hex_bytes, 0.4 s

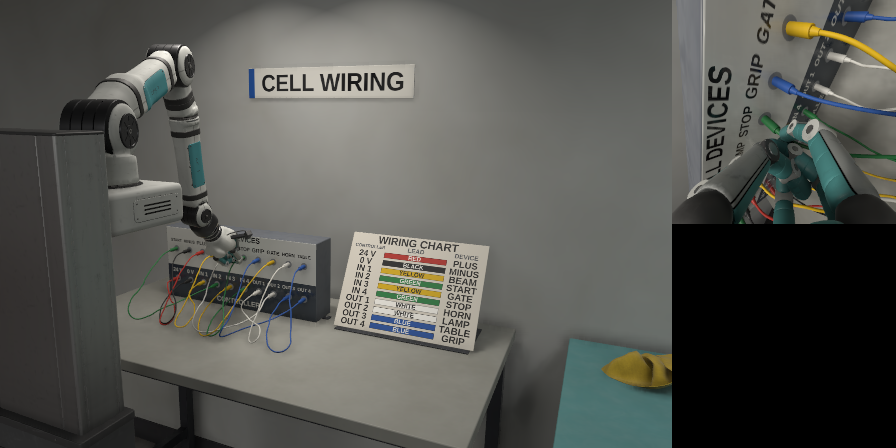R -312 465 1680, 30 70 64, -78 57 -26, 15, tips 0 28 98, 6 -3 142, -7 -11 122, -3 4 141, -26 -8 109. Base. Camera 643, 0 20 98, 100 -1 0

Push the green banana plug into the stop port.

8018007FA800800800DB18008008008DF7A58968008008007478CC8A4800800800800800800
